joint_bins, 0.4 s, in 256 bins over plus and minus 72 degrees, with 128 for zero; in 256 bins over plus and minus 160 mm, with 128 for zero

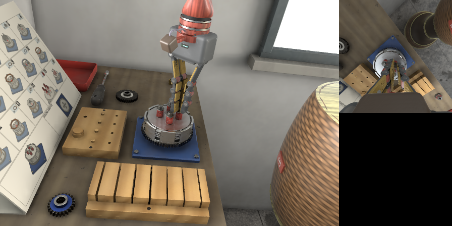R joints -1 5 39 107 1 29 115, 477 8 932, 0 0 -100, -91 42 0, 7. Torso joints 265. Base. Camera 432 552 1256, 11 -83 -55, -97 -20 12

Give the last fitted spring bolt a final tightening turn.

128 128 128 128 127 128 129 32 128 128 128 128
